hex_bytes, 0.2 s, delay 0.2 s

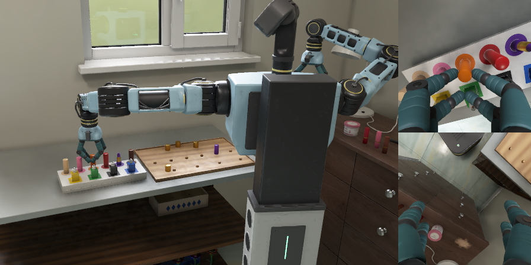R 459 430 1686, 0 100 0, -88 0 48, 112, tips 19 -66 131, 19 66 131, -19 66 131, -19 -66 131. L -383 687 1463, -1 100 1, 100 0 6, 17, tips 19 17 130, 19 -16 130, -19 -7 127, -19 8 127. Base. Camera 1552, 1 36 93, 100 -3 0

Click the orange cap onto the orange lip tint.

8008008008008008000008008008008008008008008008008008008008017FC803800800800CA88008008008008008008007AD819800846819800800800
